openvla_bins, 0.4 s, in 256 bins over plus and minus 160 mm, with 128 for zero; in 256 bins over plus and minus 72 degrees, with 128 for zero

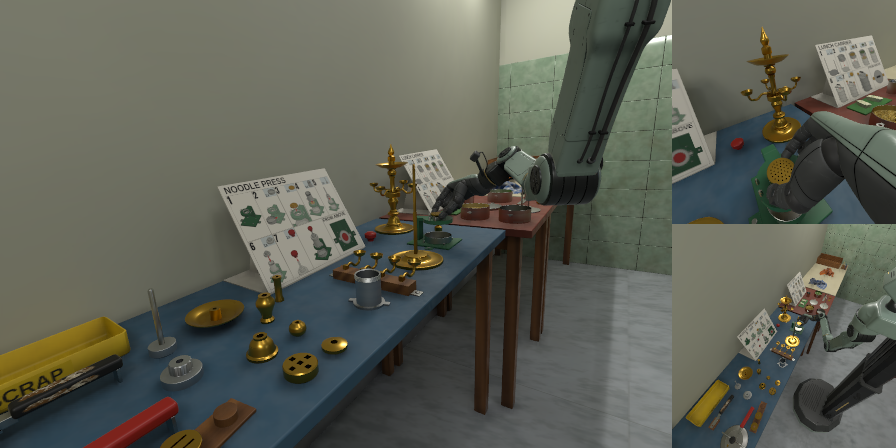R 334 -37 1141, -62 78 10, -12 -22 97, 27, tips 20 24 149, 20 87 150, 8 54 76, -14 52 67. Base. Camera 357, -8 -97 -23

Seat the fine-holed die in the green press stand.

128 128 128 128 128 128 70 128 125 128 128 133 128 128 128 128 128 128 128 128 128 128
